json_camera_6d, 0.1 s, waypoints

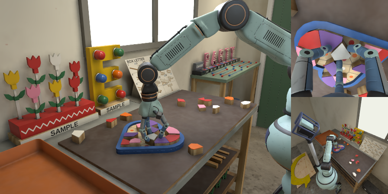R 28 151 905, 9 95 29, -98 3 21, 44, tips 0 -30 147, 26 15 146, -27 15 147. Base. Camera 481, -2 -95 -31
{"arm": {"position": [0.028, 0.151, 0.905], "rotation": [-0.189, 0.302, -0.934, -0.978, 0.027, 0.207], "gripper": 0.044, "thumb": [0.000, -0.030, 0.147], "index": [0.026, 0.015, 0.146], "middle": [-0.027, 0.015, 0.147]}, "base": [0.000, 0.000, 0.000]}

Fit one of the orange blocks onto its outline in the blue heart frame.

{"arm": {"position": [0.032, 0.149, 0.904], "rotation": [-0.179, 0.306, -0.935, -0.979, 0.034, 0.199], "gripper": 0.044, "thumb": [0.000, -0.030, 0.147], "index": [0.027, 0.015, 0.146], "middle": [-0.027, 0.015, 0.147]}, "base": [0.000, 0.000, 0.000]}
